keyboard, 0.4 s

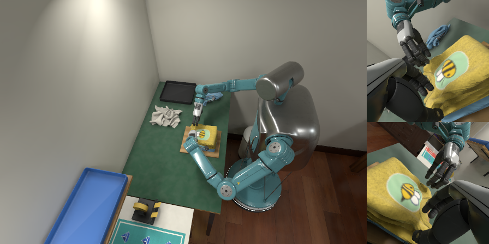R 39 1092 859, -7 98 -17, -36 -18 -91, 36, tips 15 21 125, 21 72 125, 4 72 125. L 10 1091 705, 0 98 19, 0 19 -98, 36, tips 15 -21 125, 21 -72 125, 4 -73 125. Base. Camera 1195, -4 78 62, 100 5 0

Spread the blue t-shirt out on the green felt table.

R> a11 r30 w5 i5 e2 l2 L> a12 r30 s1 k5 q2 x1
